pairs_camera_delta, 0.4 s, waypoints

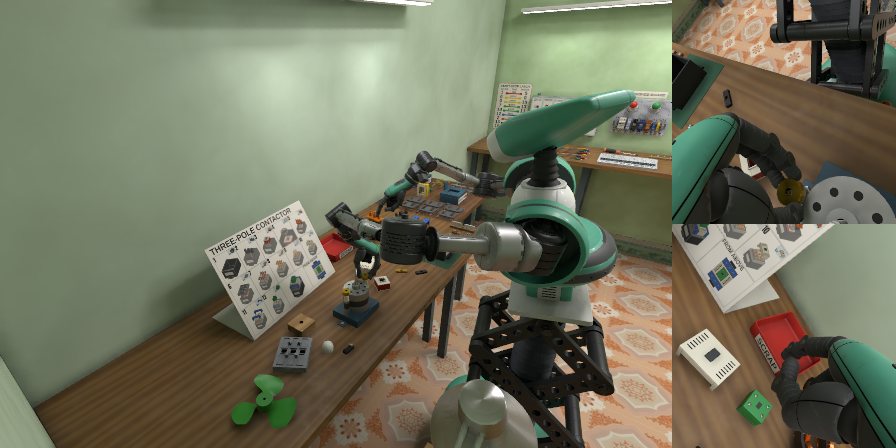R 219 -39 1364, 4 89 45, -99 -2 12, 0, tips 33 78 94, 29 110 121, 5 40 64, -10 37 58, -22 37 55. L 94 160 1161, -8 95 30, -94 2 -34, 16, tips 12 -29 124, 24 -59 125, 6 -61 125, -10 -40 60, -21 -40 54. Base. Camera 1578, -4 -90 -44

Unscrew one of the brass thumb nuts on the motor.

R: position x=+1 y=+0 z=+0 rotation rx=+0.1 ry=+0.0 rz=+0.0 thumb thumb_x=+0 thumb_y=+0 thumb_z=+0 index index_x=+0 index_y=+0 index_z=+0 middle middle_x=+0 middle_y=+0 middle_z=+0 ring ring_x=+0 ring_y=+0 ring_z=+0 little little_x=+0 little_y=+0 little_z=+0 | L: position x=+0 y=+0 z=-1 rotation rx=+4.5 ry=-47.9 rz=-15.1 grip=-15 thumb thumb_x=+5 thumb_y=-21 thumb_z=-7 index index_x=-2 index_y=+7 index_z=-3 middle middle_x=+0 middle_y=+10 middle_z=-4 ring ring_x=-1 ring_y=-2 ring_z=-4 little little_x=+0 little_y=-1 little_z=-2 | base forward=+0 left=+0 turn_left=+0.0
